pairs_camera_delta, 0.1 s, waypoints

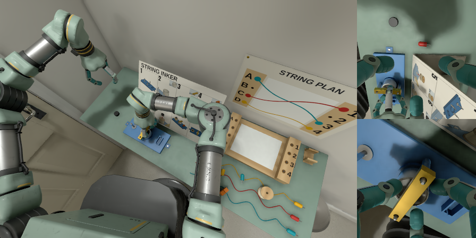R -158 49 788, -7 50 86, 87 46 -20, 39, tips 0 -28 147, 24 14 147, -24 14 146. L -313 -180 700, 8 42 91, -6 -91 42, 60, tips 0 38 146, 33 -19 146, -33 -19 147. Base. Camera 793, -8 -41 -91

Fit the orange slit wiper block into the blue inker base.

R: position x=+3 y=-15 z=-40 grip=-1 thumb thumb_x=+0 thumb_y=+0 thumb_z=+0 index index_x=-1 index_y=+1 index_z=-1 middle middle_x=+1 middle_y=+0 middle_z=+0 | L: position x=+0 y=+0 z=+0 rotation rx=+0.0 ry=-0.3 rz=+0.3 grip=-1 index index_x=+0 index_y=-1 index_z=+0 middle middle_x=+1 middle_y=+1 middle_z=+0 | base forward=+1 left=-1 turn_left=+0.1
